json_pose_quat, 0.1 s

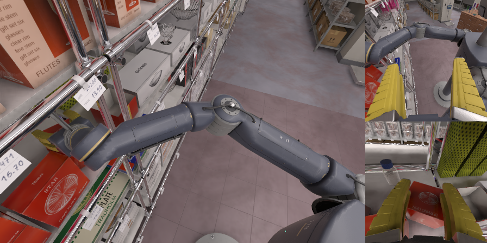R 764 281 194, 90 21 -37, 23 -97 0, 71. L 290 295 333, 22 -89 -40, -97 -25 3, 110. Camera 281 255 635, 43 -47 -77, -69 -72 5
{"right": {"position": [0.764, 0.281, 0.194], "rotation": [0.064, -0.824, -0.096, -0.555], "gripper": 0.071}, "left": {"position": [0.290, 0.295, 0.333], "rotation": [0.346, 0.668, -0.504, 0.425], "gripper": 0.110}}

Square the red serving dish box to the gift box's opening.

{"right": {"position": [0.767, 0.281, 0.193], "rotation": [0.105, -0.810, -0.151, -0.557], "gripper": 0.070}}
